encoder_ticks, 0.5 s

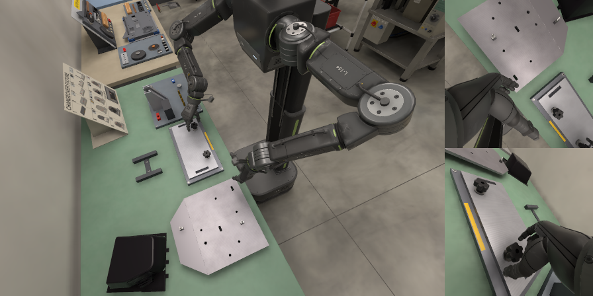R joints 62 32 -105 112 18 -59 74, 420 -14 941, 0 -1 -100, 87 50 -1, 41, tips 12 4 105, 13 76 106, 5 37 58, -8 34 52, -19 34 46. L joints 77 98 -113 121 89 -35 109, 351 331 1021, 23 -84 -48, -17 -52 83, 81, tips 13 11 103, 17 -89 104, 3 -90 105, -11 -90 102, -24 -88 86. Torso joints 892. Base. Camera 469 699 1701, -13 -56 -82, -92 38 -11
2754,2407,856,3324,2257,1376,2891,41,12,4,105,13,76,106,5,37,58,-8,34,52,-19,34,46,2924,3162,762,3429,3063,1651,3291,81,13,11,103,17,-89,104,3,-90,105,-11,-90,102,-24,-88,86,892,0,0,2048

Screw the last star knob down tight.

2764,2413,853,3336,2296,1364,2877,55,12,-7,104,13,85,105,5,37,62,-8,34,55,-17,32,49,2924,3162,762,3428,3063,1652,3290,81,13,10,103,17,-89,104,4,-89,105,-10,-89,103,-24,-88,86,892,0,0,2048
